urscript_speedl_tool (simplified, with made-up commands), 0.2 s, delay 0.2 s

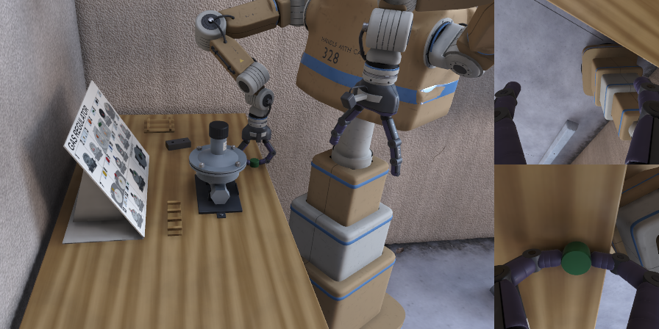R 62 710 1245, 0 100 0, 99 0 15, 25, tips 0 -22 129, 0 20 129. L 249 393 757, 0 100 0, -63 0 78, 126, tips 0 75 146, 0 -74 147. Base. Camera 714, 3 49 87, 100 -5 0

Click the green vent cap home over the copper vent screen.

right: speedl(in_tool([-0.003, -0.004, -0.049, 0.00, 0.00, 0.00]), a=5)
right: rq_move(234)
right: set_thumb([0.000, 0.000, 0.000])
right: set_index([0.000, 0.000, 0.000])
left: speedl(in_tool([0.000, 0.000, 0.000, 0.00, 0.00, 0.00]), a=5)
left: rq_move(0)
left: set_thumb([0.000, 0.000, 0.000])
left: set_index([0.000, 0.000, 0.000])
set_base([0.000, 0.000, 0.00])
